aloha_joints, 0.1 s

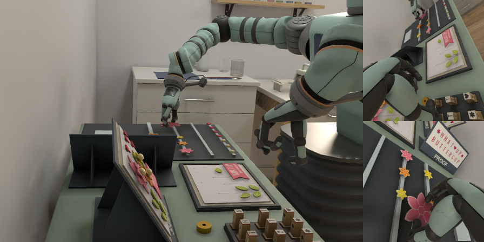R joints 80 72 -84 108 100 -38 1, 503 -171 839, 0 -1 -100, 50 87 -1, 22, tips 13 15 91, 14 63 91, 5 37 57. L joints 62 114 -67 119 150 -50 -47, 398 359 935, 0 0 -100, -47 88 0, 25, tips 13 -13 91, 13 -65 92, 6 -36 63. Torso joints 197. Base. Camera 658 920 1152, -17 -95 -26, -99 16 5
[1.082, 1.984, -1.173, 2.074, 2.618, -0.879, -0.824, 0.32, 0.013, -0.013, 0.091, 0.013, -0.065, 0.092, 0.006, -0.036, 0.063, 1.397, 1.249, -1.471, 1.893, 1.745, -0.668, 0.025, 0.28, 0.013, 0.015, 0.091, 0.014, 0.063, 0.091, 0.005, 0.037, 0.057, 0.197, 0.000, 0.000, 0.000]

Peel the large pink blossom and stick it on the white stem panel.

[1.083, 1.987, -1.172, 2.075, 2.621, -0.879, -0.826, 0.32, 0.013, -0.013, 0.091, 0.013, -0.065, 0.092, 0.006, -0.036, 0.063, 1.459, 1.157, -1.516, 1.957, 1.540, -0.676, 0.316, 0.09, 0.013, 0.019, 0.091, 0.015, 0.058, 0.090, 0.005, 0.037, 0.055, 0.196, 0.000, 0.000, 0.000]
